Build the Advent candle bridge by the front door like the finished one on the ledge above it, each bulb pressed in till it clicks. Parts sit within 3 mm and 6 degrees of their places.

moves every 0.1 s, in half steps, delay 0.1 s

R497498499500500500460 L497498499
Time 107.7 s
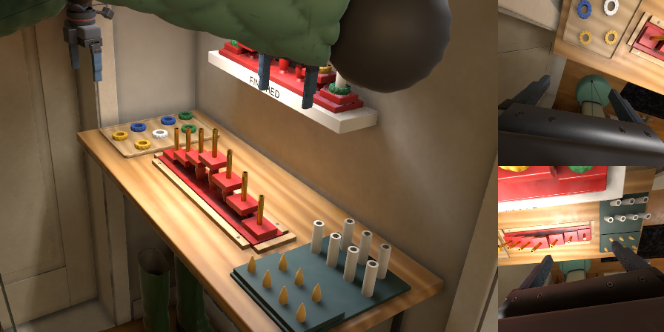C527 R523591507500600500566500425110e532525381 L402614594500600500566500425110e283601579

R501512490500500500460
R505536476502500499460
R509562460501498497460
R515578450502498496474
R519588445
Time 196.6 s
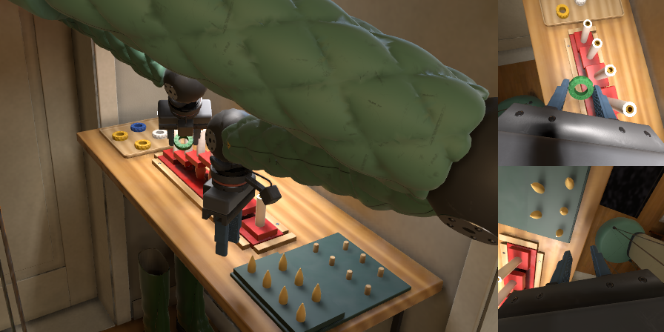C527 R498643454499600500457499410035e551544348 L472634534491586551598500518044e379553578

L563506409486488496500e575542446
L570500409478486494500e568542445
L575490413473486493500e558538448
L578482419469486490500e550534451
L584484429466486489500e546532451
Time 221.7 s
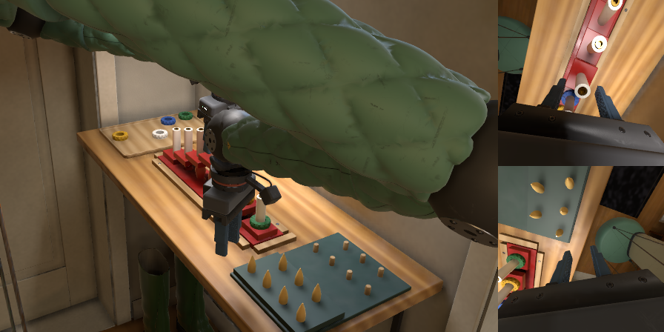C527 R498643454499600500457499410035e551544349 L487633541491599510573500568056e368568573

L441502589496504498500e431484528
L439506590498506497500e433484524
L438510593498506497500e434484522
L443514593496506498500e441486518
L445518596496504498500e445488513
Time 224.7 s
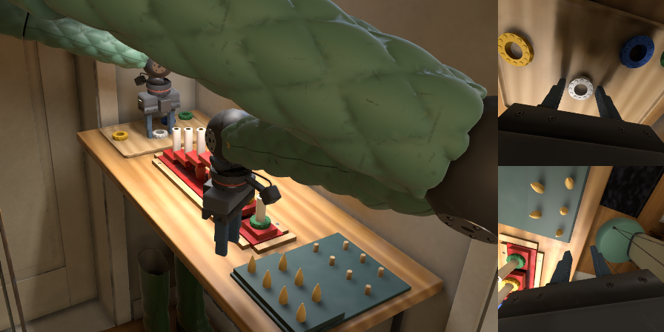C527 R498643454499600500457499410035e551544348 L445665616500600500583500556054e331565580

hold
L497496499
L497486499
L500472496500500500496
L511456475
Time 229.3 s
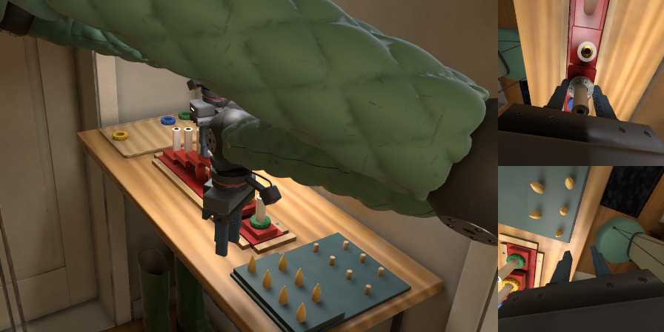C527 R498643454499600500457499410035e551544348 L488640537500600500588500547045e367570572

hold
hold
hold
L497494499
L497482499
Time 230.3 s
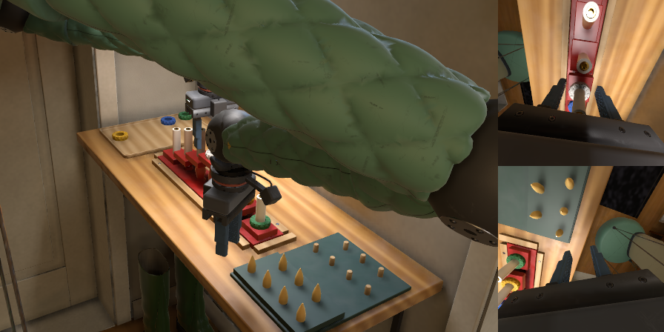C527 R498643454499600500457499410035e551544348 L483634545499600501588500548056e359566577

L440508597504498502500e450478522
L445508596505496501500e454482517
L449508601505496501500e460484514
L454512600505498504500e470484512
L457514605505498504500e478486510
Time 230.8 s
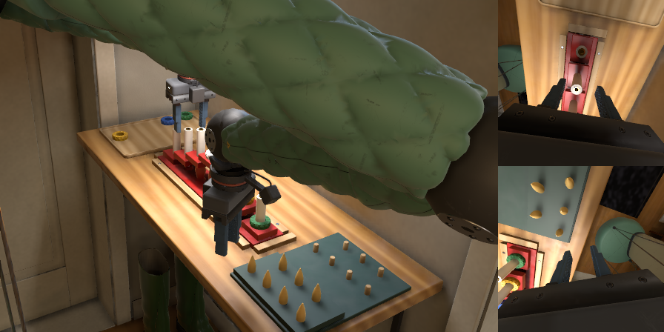C527 R498643454499600500457499410035e551544348 L468637572497600505587500550056e345560582

L463518604505496501500e485490506
L465522603505496501500e490492503
L465526603e495494503
L466528605504498502500e501496502
L468528601504496502500e509500499
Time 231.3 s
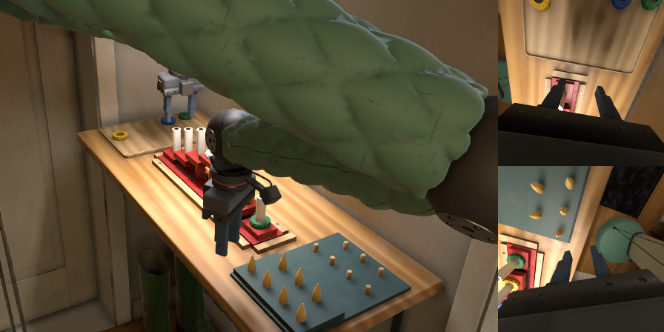C527 R498643454499600500457499410035e551544348 L459644600495599508585500552056e339558584

L467528604505496501500e513500499
L466528602505498501500e520502498
L467528600505498501500e526504497
L469530599505498501500e532506495
L470530589505498501500e536508495
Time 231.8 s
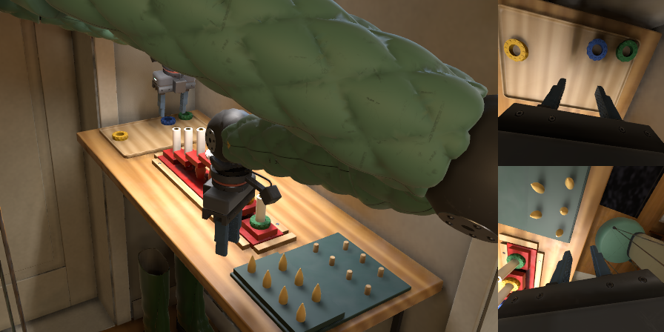C527 R498643454499600500457499410035e551544348 L451652628492599512584500554056e341557584

L472528576504498502500
L482520545
L495512515
L499502498502500499500
hold
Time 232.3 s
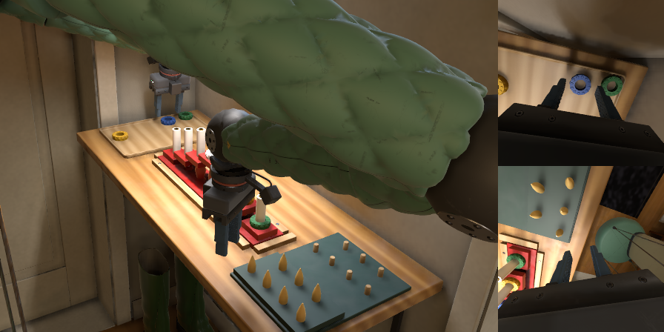C527 R498643454499600500457499410035e551544348 L447659641490599514583500555056e344558584

L497498499
hold
L497500499
L497512499
L497524499
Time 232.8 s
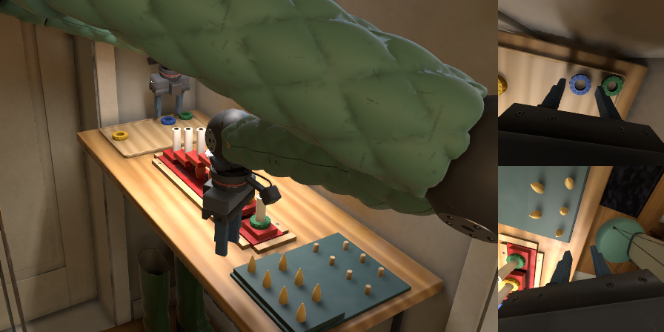C527 R498643454499600500457499410035e551544348 L447659641491599514583500555056e344559583

L497524499
L497516499
L497508499
L497502499
L497500499
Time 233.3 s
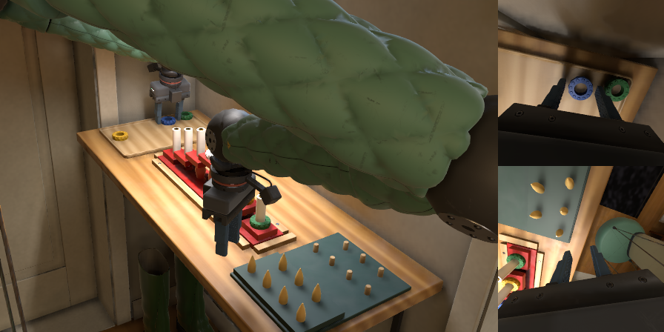C527 R498643454499600500457499410035e551544348 L447664641491599514583500555056e346561582

L499498498500500500487
hold
hold
hold
L497496499502500499496
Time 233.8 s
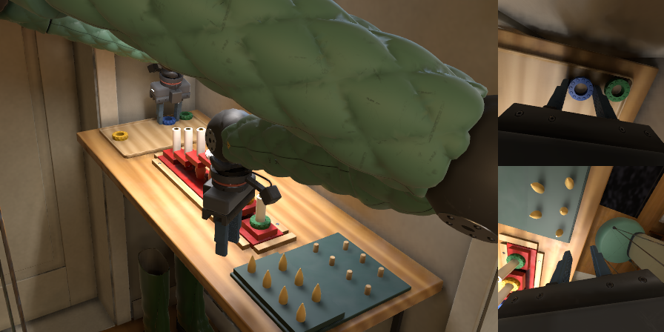C527 R498643454499600500457499410035e551544348 L447665641490599514583500555045e346561582

L497496499502500499496
hold
L497486499
L497474495
L499462478
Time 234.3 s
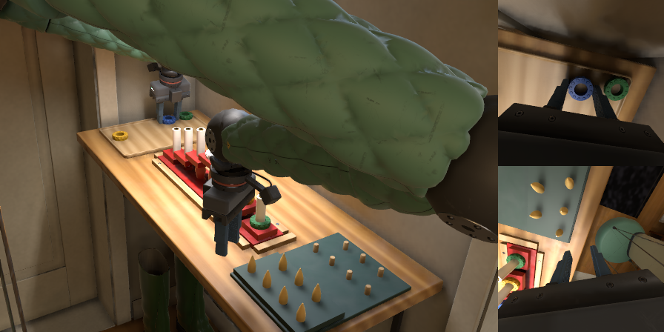C527 R498643454499600500457499410035e551544348 L447662640491598515583500555045e345560582

L500458456e496488509
L504452435
L508452422
L510454413
L514454407
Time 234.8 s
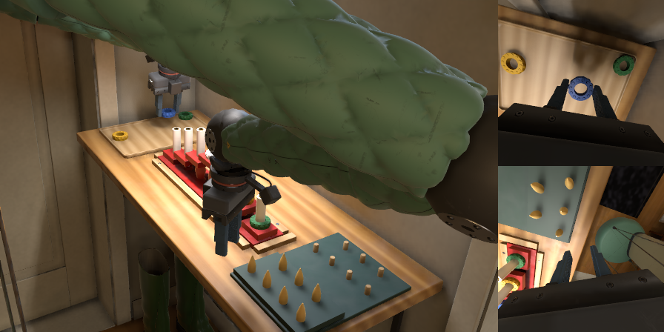C527 R498643454499600500457499410035e551544348 L449650623491598515583499555045e337557585

L514454404e505498501
L518456402e513496502
L523458404e521500500
L528458403498500501500e529504497
L533460405e536508495
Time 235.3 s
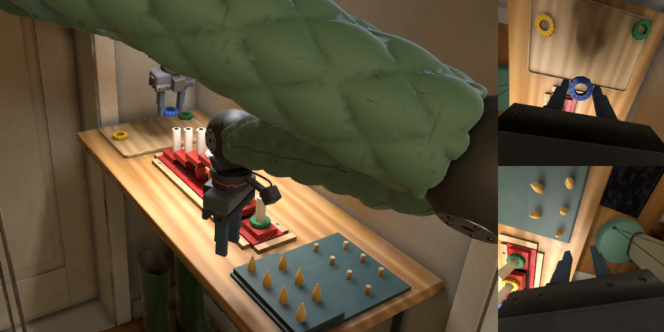C527 R498643454499600500457499410035e551544348 L455639597491598515583500555045e337556585

L536462406e544510493
L539462404e551510492
L542464404e557510490
L546466402e565512488
L548470406e567514485
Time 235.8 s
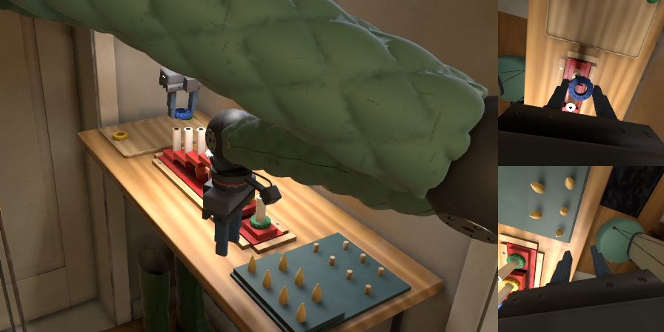C527 R498643454499600500457499410035e551544348 L467630572490598515583500556045e348558583

L546472411e568516482
L542478421e565514481
L536484431e561512481
L528490445e550512483
L516502468e533512486
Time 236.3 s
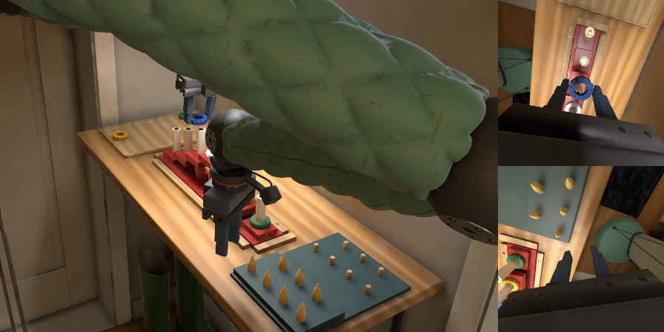C527 R498643454499600500457499410035e551544348 L478625552490598515583500555045e362561579

L503512489e516510491
hold
hold
hold
hold
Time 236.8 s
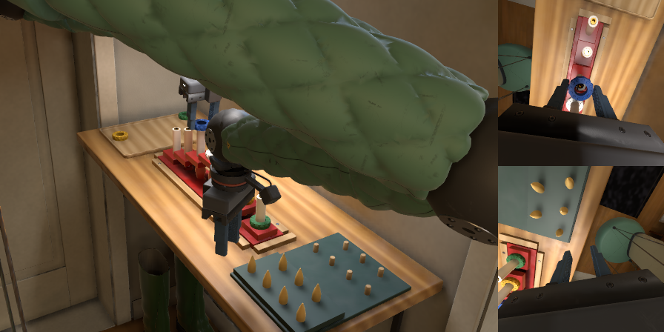C527 R498643454499600500457499410035e551544348 L479627551490598514583500555045e363562579

L497502499
L497506499
L497508499
L497508502
L497506502
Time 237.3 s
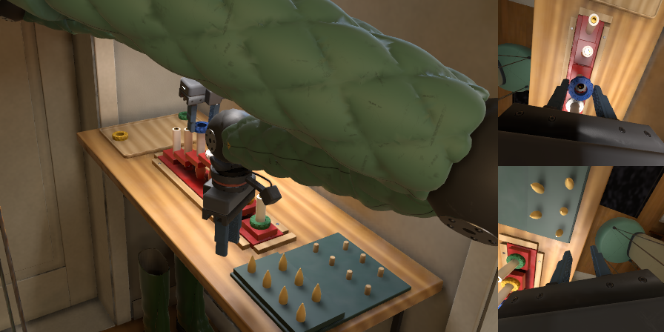C527 R498643454499600500457499410035e551544348 L479629551490598514583500555045e363563578

hold
hold
hold
L497518499
L497542499
L496558498e509524483
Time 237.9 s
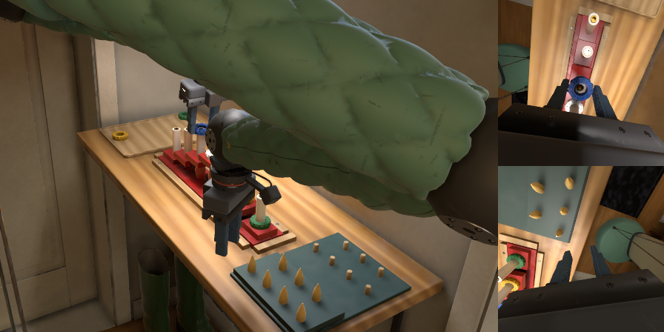C527 R498643454499600500457499410035e551544348 L479633551490598514583500555045e363565577

L496558498e512522484
L498544501e511518487
L497528499e510514490
L496514500e509508492
L496506500500500500511
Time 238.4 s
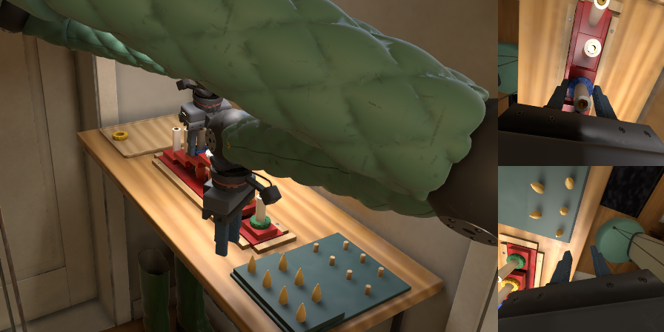C527 R498643454499600500457499410035e551544348 L479645551490598514583500555045e363569575

L497500499
hold
hold
L497494499
L497484499
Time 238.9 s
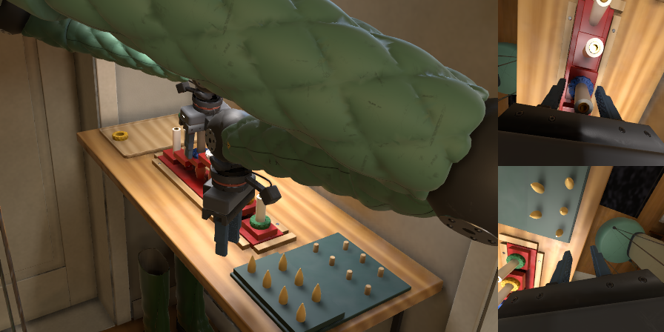C527 R498643454499600500457499410035e551544348 L479646551490598514583500555056e363569574

L493472504499498498500
L476464527499488498500
L455466551498476497500e459486517
L439476570495468496500e439488519
L427488578495464496500e428492516
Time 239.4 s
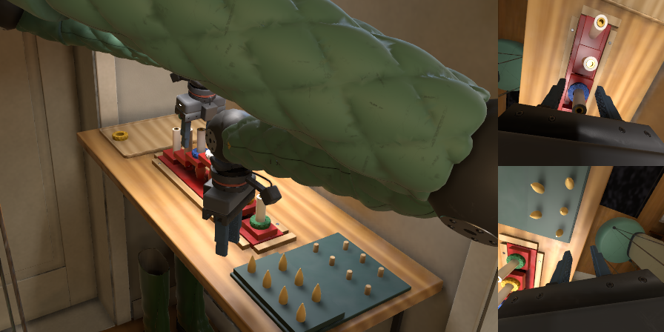C527 R498643454499600500457499410035e551544348 L473639558490599512576499565056e353566578

L421500580495464496500e424498512
L421504580497464495500e423498507
L418512575497462495500e423500503
L418520570497462495500e426502499
L419528567497462495500e431504496
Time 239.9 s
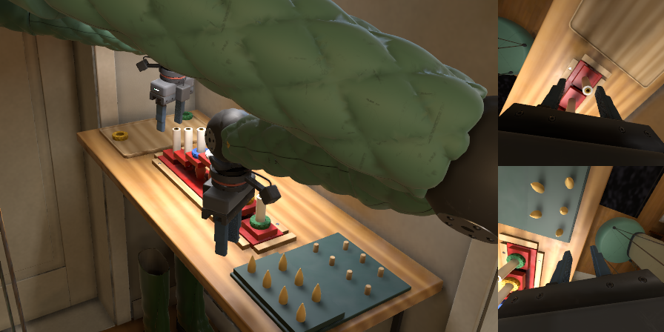C527 R498643454499600500457499410035e551544348 L453640579492600505550500587056e330565580

L419534567497462495500e432504493
L417534568499462494500e432502490
L416534567499464494500e437502490
L419534565499464494500e443502489
L419536565499464494500e446502487
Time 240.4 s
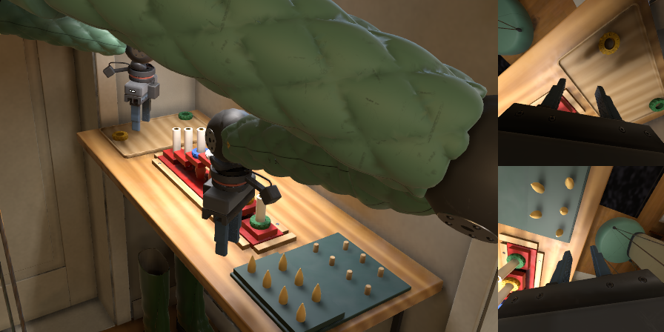C527 R498643454499600500457499410035e551544348 L431650597496600501517500599056e309565578

L429534557500466493500e456502488
L440532548501472495500
L465524527501484497500
L489512509
hold
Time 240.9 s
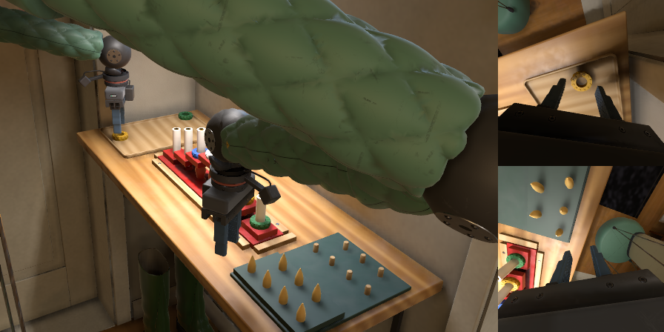C527 R498643454499600500457499410035e551544348 L417658609500600500493500600056e300565576

hold
hold
L499498498
hold
hold
hold
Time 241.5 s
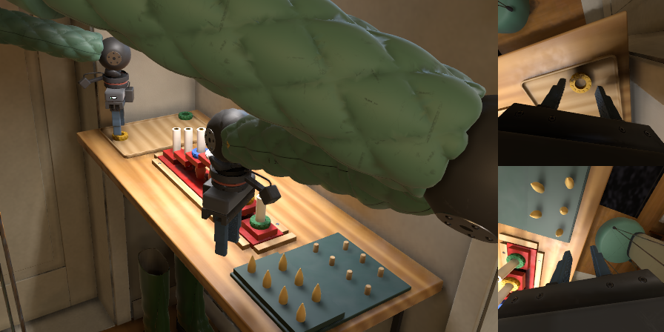C527 R498643454499600500457499410035e551544348 L417659609500600500493500600056e300565575

L501498497
hold
hold
hold
L499512498
L499524498
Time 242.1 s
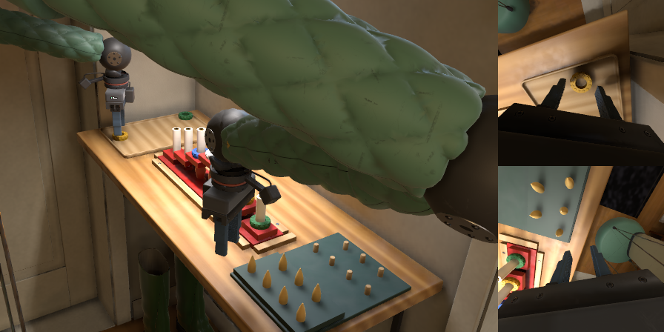C527 R498643454499600500457499410035e551544348 L417660609500600500493500600056e301566575

L499526498
L500516500
L499510498
hold
L496500498
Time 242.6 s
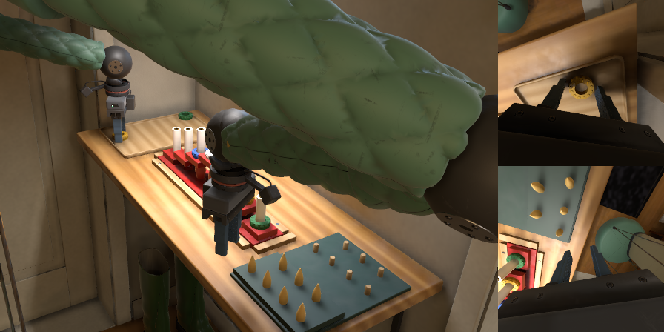C527 R498643454499600500457499410035e551544348 L417665609500600500493500600056e302568574

L497498499500500500486
hold
hold
hold
L499496498
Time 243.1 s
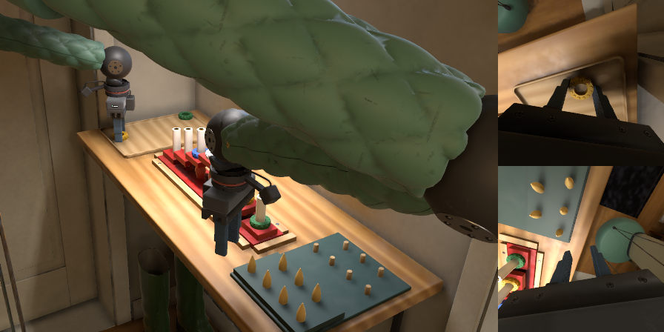C527 R498643454499600500457499410035e551544348 L417665609500600500493500600045e302568574

L499486498
L500474496500502500496
L513464486500510500500
L527458471500520500500e523490512
L542456457500530500500e534490515
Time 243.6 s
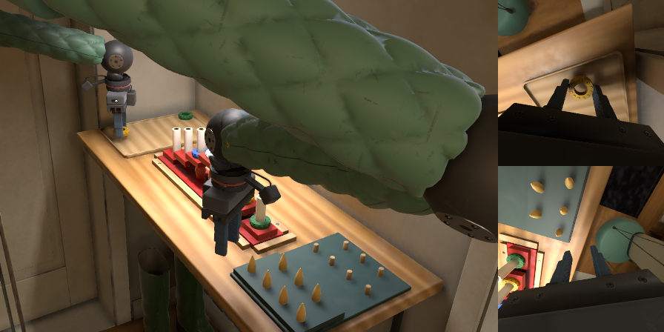C527 R498643454499600500457499410035e551544348 L420659606500600500501500600045e303566576

L554452449500536500500e543494515
L563450441500538500500e551500512
L568448438500538500500e557500511
L572450433500538500500e566502511
L573452430500538500500e573502511
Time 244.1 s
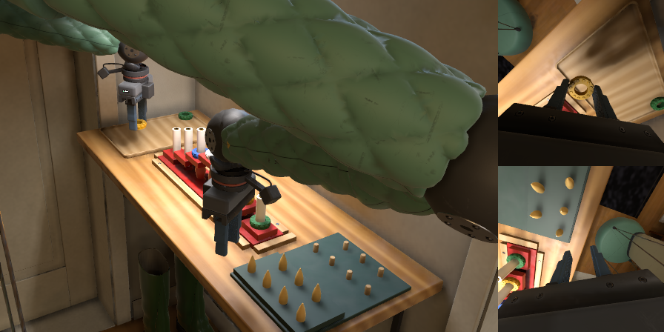C527 R498643454499600500457499410035e551544348 L437646591500600500535500594045e314564579

L575456434500538500500e577504509
L575456434500538500500e580504507
L574460437500538500500e581502504
L572464440497536499500e580500503
L568468445497538499500e579498501
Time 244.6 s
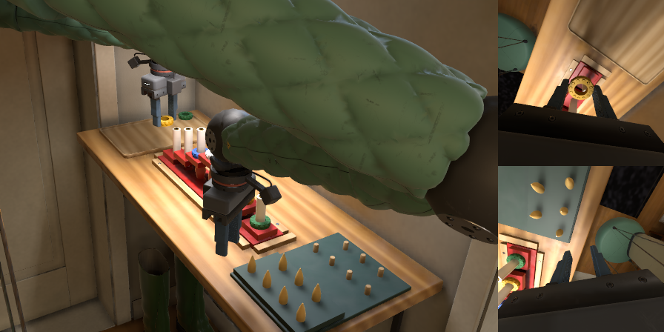C527 R498643454499600500457499410035e551544348 L458635573500600500565500576045e332564581

L559476450500536500500e573498499
L550480458502532499500
L535490468500526500500
L520500482499516498500
L504510495
